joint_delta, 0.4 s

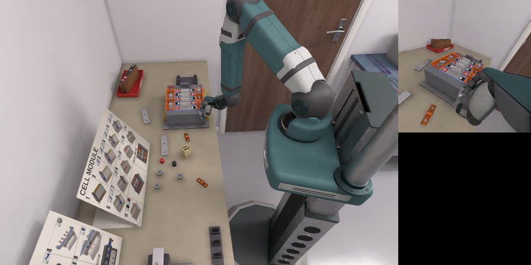R joints 39 55 130 -49 39, 433 -262 123, 40 16 -90, 36 -93 0, 0, tips 18 35 106, 19 56 108, 6 44 63. Torso joints 845. Base. Camera 244 579 936, 16 -65 -74, -97 -22 -1

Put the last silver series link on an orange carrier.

R561509364627504499t501505498i501495498m500500500 B500500500
